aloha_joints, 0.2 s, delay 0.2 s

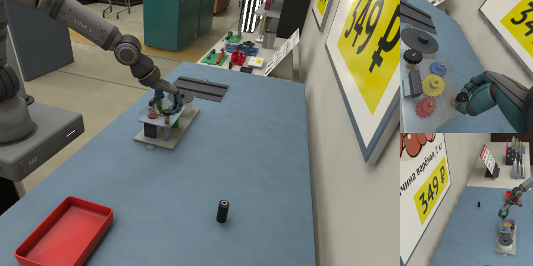R joints 4 12 28 113 -1 20 -7, 479 199 122, 0 0 -100, 87 50 0, 21, tips 12 22 105, 18 55 105, 3 56 105. Torso joints 532. Base. Camera 759 -486 528, -20 81 -55, 95 29 9
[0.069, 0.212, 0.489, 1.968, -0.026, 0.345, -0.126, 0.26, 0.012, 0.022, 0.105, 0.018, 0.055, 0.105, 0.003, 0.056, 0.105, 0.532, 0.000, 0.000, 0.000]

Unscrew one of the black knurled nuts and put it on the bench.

[0.059, 0.173, 0.472, 1.921, -0.040, 0.424, -0.069, 0.08, 0.013, 0.036, 0.101, 0.017, 0.045, 0.102, 0.003, 0.053, 0.104, 0.532, 0.000, 0.000, 0.000]
